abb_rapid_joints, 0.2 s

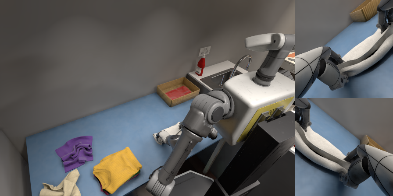R joints 40 18 -115 104 -16 -89 118, 351 44 19, 15 3 -99, 97 19 16, 13, tips 18 44 129, 24 71 134, 6 75 134, -11 77 131. L joints -19 41 -53 114 -42 -53 84, 326 231 19, 16 1 -99, -98 -7 -16, 11, tips 18 -45 128, 24 -70 133, 6 -75 133, -11 -77 131. Torso joints 906. Base. Camera -290 688 1081, 68 -33 -66, -40 -92 5
T_ROB_R: MoveAbsJ [40.0,17.9,-115.4,104.0,-16.2,-88.6,117.7], vmax, fine, tool0;
T_ROB_R: g_MoveTo 13.3;
T_ROB_R: Set_thumb [18.0,43.8,128.5];
T_ROB_R: Set_index [23.8,71.3,133.6];
T_ROB_R: Set_middle [6.4,75.5,133.6];
T_ROB_R: Set_ring [-11.3,77.3,131.4];
T_ROB_L: MoveAbsJ [-19.0,41.1,-53.1,113.7,-42.0,-53.1,84.2], vmax, fine, tool0;
T_ROB_L: g_MoveTo 11.3;
T_ROB_L: Set_thumb [18.2,-45.2,128.1];
T_ROB_L: Set_index [24.0,-70.4,132.9];
T_ROB_L: Set_middle [6.1,-74.9,132.9];
T_ROB_L: Set_ring [-11.4,-77.2,131.4];
Set_torso [906.2];
Set_base [0.0,0.0,0.0];

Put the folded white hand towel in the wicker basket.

T_ROB_R: MoveAbsJ [40.1,17.8,-115.3,103.6,-15.9,-88.2,117.6], vmax, fine, tool0;
T_ROB_R: g_MoveTo 10.4;
T_ROB_R: Set_thumb [16.0,41.8,130.5];
T_ROB_R: Set_index [23.8,67.3,133.6];
T_ROB_R: Set_middle [6.4,72.1,132.7];
T_ROB_R: Set_ring [-11.3,71.3,131.4];
T_ROB_L: MoveAbsJ [-18.7,41.0,-53.0,113.3,-41.5,-53.0,84.0], vmax, fine, tool0;
T_ROB_L: g_MoveTo 11.4;
T_ROB_L: Set_thumb [15.2,-40.2,131.1];
T_ROB_L: Set_index [24.0,-67.4,133.9];
T_ROB_L: Set_middle [6.1,-71.4,134.2];
T_ROB_L: Set_ring [-11.4,-71.2,131.4];
Set_base [-0.1,0.0,0.0];
